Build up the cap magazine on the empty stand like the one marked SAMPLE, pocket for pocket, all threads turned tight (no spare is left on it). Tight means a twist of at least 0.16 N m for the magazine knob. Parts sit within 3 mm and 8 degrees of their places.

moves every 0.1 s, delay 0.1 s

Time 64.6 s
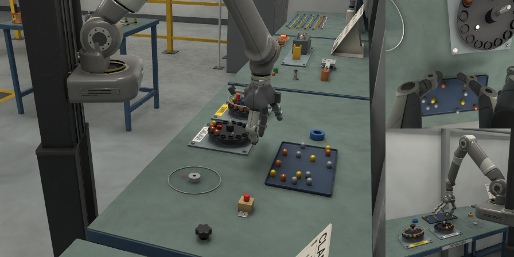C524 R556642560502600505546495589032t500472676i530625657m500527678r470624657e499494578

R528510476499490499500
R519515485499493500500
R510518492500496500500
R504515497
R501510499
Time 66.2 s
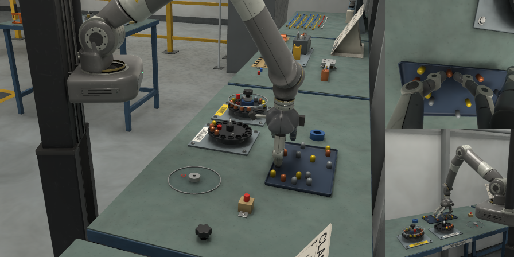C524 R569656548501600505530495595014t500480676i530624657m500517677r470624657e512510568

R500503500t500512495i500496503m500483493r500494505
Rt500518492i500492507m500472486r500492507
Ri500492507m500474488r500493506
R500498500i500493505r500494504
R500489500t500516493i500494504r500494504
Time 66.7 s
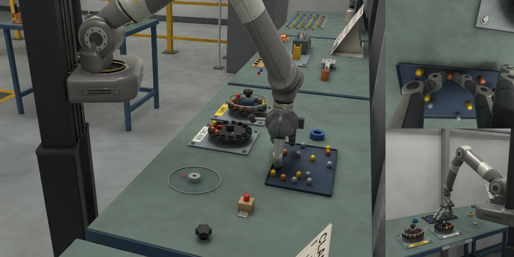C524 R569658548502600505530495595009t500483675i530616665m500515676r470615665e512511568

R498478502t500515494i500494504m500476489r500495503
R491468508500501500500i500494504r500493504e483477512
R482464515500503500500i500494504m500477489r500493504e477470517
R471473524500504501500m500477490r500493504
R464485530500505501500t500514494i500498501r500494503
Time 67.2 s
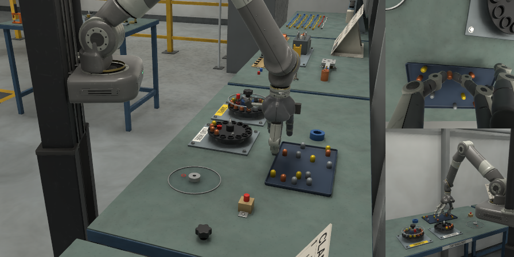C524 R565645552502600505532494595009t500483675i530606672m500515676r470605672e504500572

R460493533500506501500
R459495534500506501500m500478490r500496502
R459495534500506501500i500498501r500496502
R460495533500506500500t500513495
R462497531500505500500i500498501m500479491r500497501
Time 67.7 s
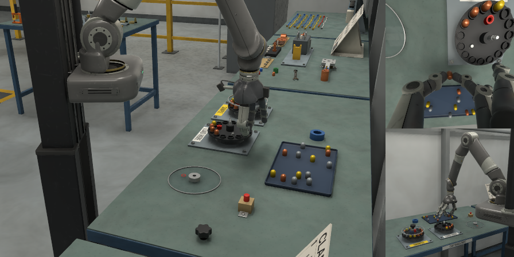C524 R544640570503600505542495590009t500483675i530603673m500515677r470598675e491487582

R466500528500505501500i500498501
R476509521m500480491
R486517512501502501500
R493516505
R498510501
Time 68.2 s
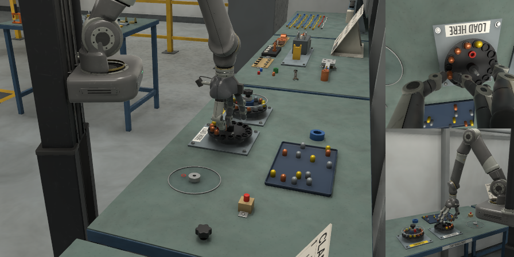C524 R528643583503600504549495587009t500483675i530601674m500515677r470595676e485484588

R500505500
hold
R500500500t500512495i500498500m500481491
hold
Ri500498501
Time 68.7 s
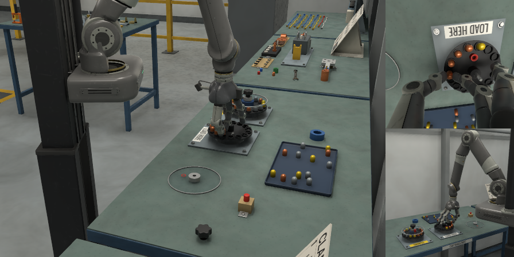C524 R527646584503600505550495587009t500483675i530599675m500515677r470595676e488486587

Ri500496502m500480491
hold
hold
R500502500
R501504500
R501505499
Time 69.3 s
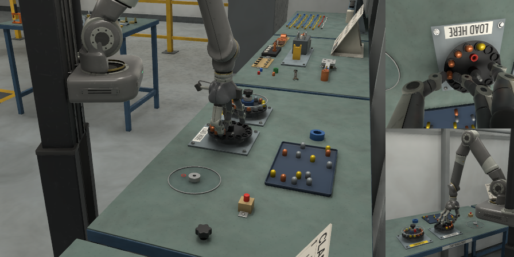C524 R527646584503600505550495587009t500483675i530595676m500515677r470595676e488486587

R500505499
R499504500
R500503501
R500502500
R500501500
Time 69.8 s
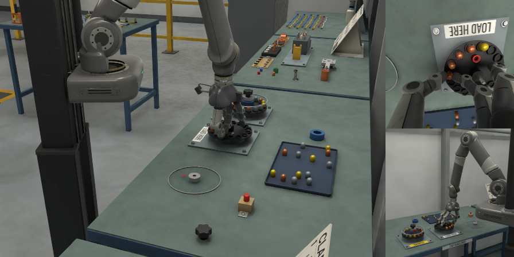C524 R528649584503600505550495587009t500483675i530595676m500515677r470595676e490487586

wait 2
R500501500t500506498m500490496
R500501500500499500500t500501500m500499500
Rt500499500m500501500
Rt500497500m500502500
Rt500496500m500503500
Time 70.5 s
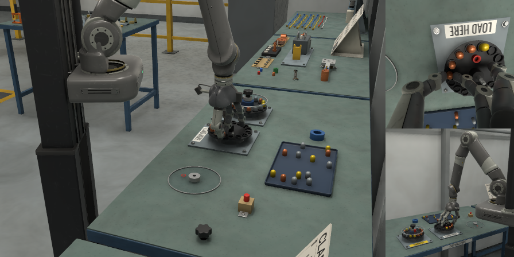C524 R527649584502600505549495587012t500482675i530595676m500517677r470595676e490487586

R500499500t500492500i500509496m500508500r500509496
R500490499t500490500i500517491m500508500r500519490e490494507
R502480497500501500500t500493501i500522486m500506501r500519489e483489508
R511476486500504500500i500518487r500514490
R521479472500507500500i500512490r500510492
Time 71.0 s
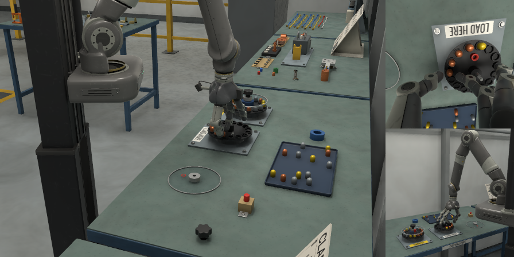C524 R528644583503600505549494587030t500472675i530610668m500525677r470611668e486485588

R527490462500509500500i500507494m500501500r500509492
R531499458499510500500i500505496r500507494
R532504457499510500500
R532504457500510500500
R531504456500510500500r500501499
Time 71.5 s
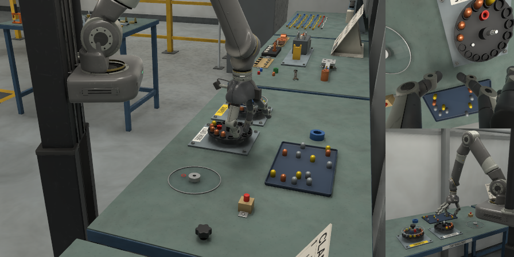C524 R543640563503600504563495577032t500471676i530625657m500526678r470623658e491487581

R531504456500510500500
R531504457500509499500e521520487
R531504458499509499500e520521487
R530505460499510499500e519522485
R527507464500509499500e518523485
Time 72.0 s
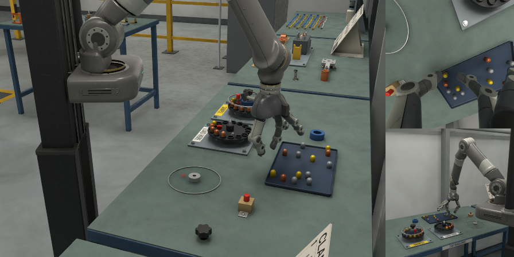C524 R560642538503600503577495564033t500471676i530625657m500526678r470624657e503499573

R518514474500506499500
R510520485500503499500
R505517495
R501510498
R500505500499500500500
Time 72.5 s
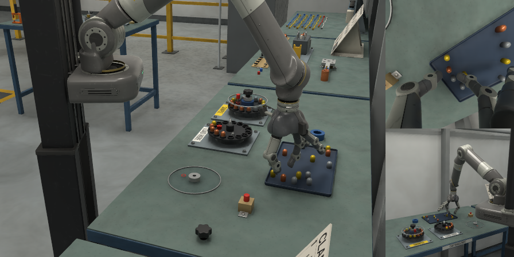C524 R569650526504600504583495556033t500471676i530625657m500527678r470624657e511510566

hold
hold
hold
hold
R500505501t500509500m500492500
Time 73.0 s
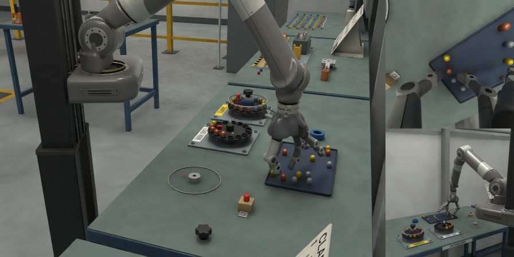C524 R569651526504600503583495556033t500471676i530625657m500527678r470624657e512511566

R500511501t500503499m500497499
R500514500t500509497i500496504m500487496r500496503
R500514499t500505500i500499500m500495500r500501500
R500510500t500503501i500501499m500498502r500501499
R500505500500500499500t500502501m500499502
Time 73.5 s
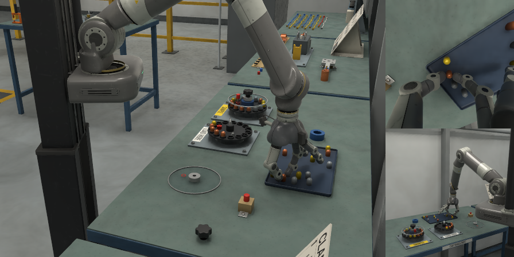C524 R569657526504600503583495556015t500479675i530622659m500517677r470624657e514514565

R500502500m500500501
Rt500508497i500496503m500487495r500497503
Rt500514494i500493506m500478490r500495505
R500499500t500515494i500493506m500478490r500492506
R500489500i500492506m500480491r500492506
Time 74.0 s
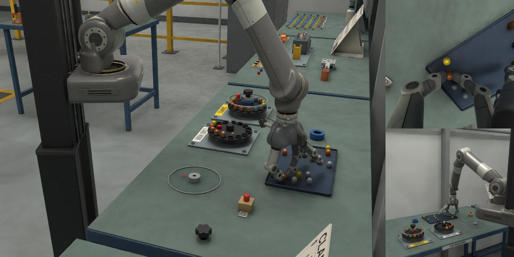C524 R569658526504600503583495556009t500481675i530620661m500514677r470621660e514515564

R499479501500502500500t500513495i500492506r500492506
R495473507500507500500i500492506m500481491r500492505
R491474513500512500500i500492505m500481492r500492505
R490483518500516500500t500512496i500492505m500482492r500492505
R489492519500518501500i500492505r500492505
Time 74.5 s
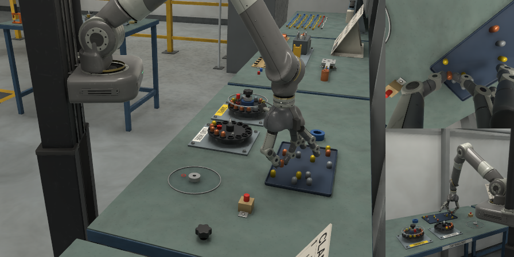C524 R566646530506600502589494544009t500482675i530608670m500514677r470608669e509507569

R488497519500518501500i500492505r500492505e496493523
R488498519500517500500i500493504r500491504e496494522
R488497519500517500500t500511496i500496502m500483493r500493503e494493521
R488496518500518501500m500484493e493494521
R488497519500518501500t500510496i500499500r500498501e493495521
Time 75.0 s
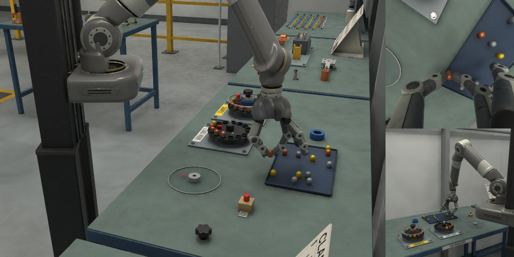C524 R560644541506600500599494511009t500482675i530598675m500514677r470596675e506501581

R488497519500518500500i500499500m500485494e493494521
R488497519500518500500i500498501e492495521
R488497519500518501500i500497501e492496521
R488497519500518501500t500509496m500486494e492496522
R488497519500518500500e491496522
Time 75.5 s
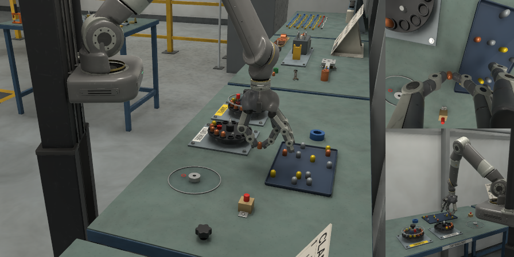C524 R553642551505600498597495475009t500482675i530595676m500515677r470594676e501498593

R488498519500518500500e490497522
R488497519500518500500e490498522
R488497519500517500500e489498522
R488497519500517500500t500510496m500484493e489499522
R488497519500518501500
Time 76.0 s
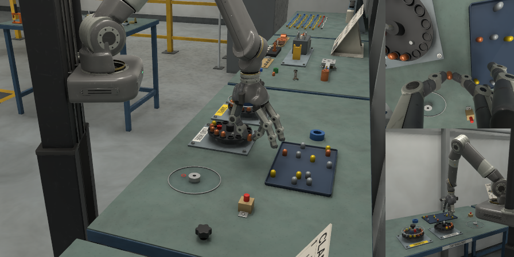C524 R546641562505600497582494443009t500482675i530594676m500515677r470594676e496496605

R488497519500518501500
R488498519500518500500
R488497519500518500500
R488497519500518501500
R488498519500518500500
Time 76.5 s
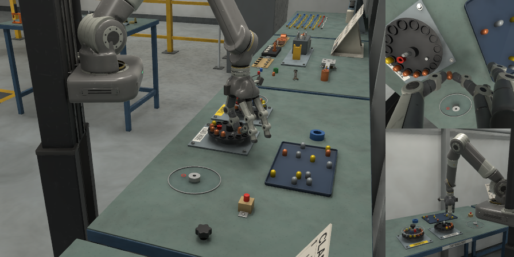C524 R540639573503600495556494418009t500482675i530594676m500514677r470594676e488496617

R488499518500517500500
R490500516501515500500
R493509512500511500500
R495518507500507501500
R498518503
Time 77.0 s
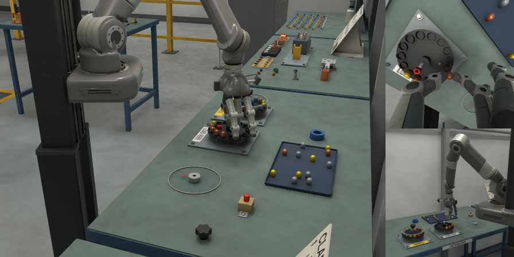C524 R534642581502600494531494405009t500482675i530594676m500514677r470594676e483498627

R500511501500501500500
R499505500
hold
hold
hold
hold
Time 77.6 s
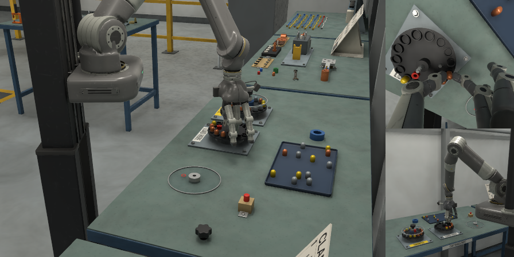C524 R534646582501600495529495405009t500482675i530594676m500515677r470594676e486501628

R500501500
R500503500500500499500
R500505500
R500504500e503504502
R500504500e503504502
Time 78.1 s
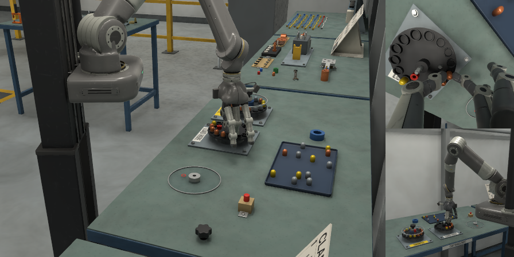C524 R534648582502600495530494405009t500482675i530594676m500514677r470594676e487502628

R500503500e502503500
R500502500e501502500
R500501500e501501500
R500501500e501501500
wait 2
Rt500505498m500492497
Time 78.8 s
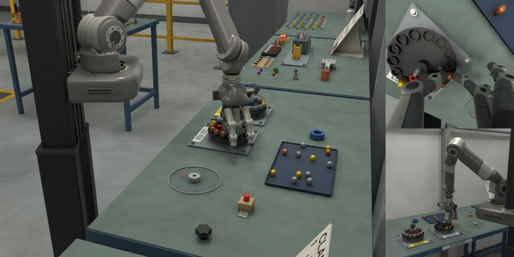C524 R534649582502600495529494405009t500482675i530594676m500514677r470594676e487503629

Rt500501500m500499500
Rt500498500m500501500
Rt500497500m500502500
Rt500496500m500503500
R500499500t500491500i500509496m500509500r500509496
R500490500t500490500i500517491m500510500r500519490
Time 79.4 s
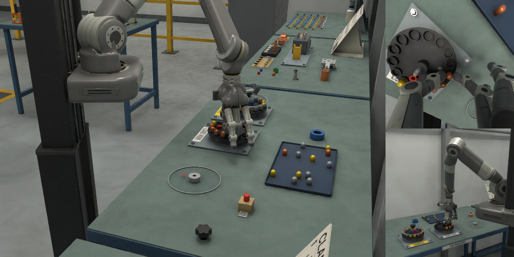C524 R534649582502600495529494405016t500478675i530595676m500518678r470595676e488503629

R504481498500501500500t500493500i500517490m500507500r500520488
R516477494501504500500t500498500i500516489r500516489
R532479490500506500500t500500501i500514489r500512490
R543490485500509501500i500511492r500509493
R548500483500510501500i500507495
